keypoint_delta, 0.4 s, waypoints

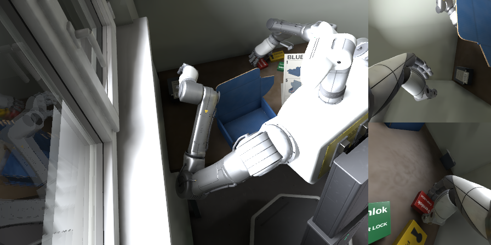R 172 1552 1393, -13 97 22, -91 -3 -42, 47, tips 13 17 134, 25 80 136, 7 80 135, -11 75 132. L -194 1203 1015, -55 73 41, -43 17 -89, 40, tips 14 -23 134, 25 -79 135, 6 -79 136, -11 -79 131. Base. Camera 2373, -13 82 55, 99 15 0

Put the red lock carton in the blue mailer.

R500470500487500494515501506t501516497i499491499m500494498r500499500 L500500500498501496501499504t500500500i500500500m500501500r500500500 B500500500
